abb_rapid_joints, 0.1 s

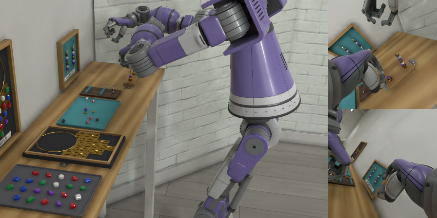R joints 62 27 -27 52 113 -67 -79, 614 -134 155, 26 62 -74, 30 68 67, 8, tips 17 31 106, 18 64 108, 6 43 74, -10 40 66. L joints 71 12 -77 97 23 -91 77, 477 -58 69, 0 0 -100, -100 -3 0, 1, tips 18 -35 106, 18 -58 107, 6 -44 68, -10 -41 61. Torso joints 519. Base. Camera -265 1495 729, 32 -84 -44, -93 -37 4
T_ROB_R: MoveAbsJ [62.3,27.1,-26.5,52.0,113.0,-66.5,-79.4], vmax, fine, tool0;
T_ROB_R: g_MoveTo 7.8;
T_ROB_R: Set_thumb [17.4,30.8,106.2];
T_ROB_R: Set_index [17.8,63.9,108.0];
T_ROB_R: Set_middle [6.2,43.2,74.3];
T_ROB_R: Set_ring [-10.0,40.3,66.0];
T_ROB_L: MoveAbsJ [70.7,12.0,-76.6,96.8,23.1,-91.4,77.1], vmax, fine, tool0;
T_ROB_L: g_MoveTo 1.2;
T_ROB_L: Set_thumb [17.7,-34.8,106.0];
T_ROB_L: Set_index [18.4,-57.8,107.4];
T_ROB_L: Set_middle [6.4,-44.2,67.9];
T_ROB_L: Set_ring [-9.8,-41.5,60.6];
Set_torso [518.5];
Set_base [0.0,0.0,0.0];

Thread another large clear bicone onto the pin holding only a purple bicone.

T_ROB_R: g_MoveTo 8.0;
T_ROB_R: Set_thumb [17.4,30.0,105.9];
T_ROB_R: Set_index [17.7,63.8,108.0];
T_ROB_R: Set_middle [6.1,43.3,74.5];
T_ROB_R: Set_ring [-9.9,40.1,66.6];
T_ROB_L: MoveAbsJ [69.7,12.0,-77.8,95.5,21.9,-89.4,77.9], vmax, fine, tool0;
T_ROB_L: g_MoveTo 0.2;
T_ROB_L: Set_thumb [17.8,-36.3,105.7];
T_ROB_L: Set_index [18.4,-56.7,107.0];
T_ROB_L: Set_ring [-9.8,-41.2,61.1];
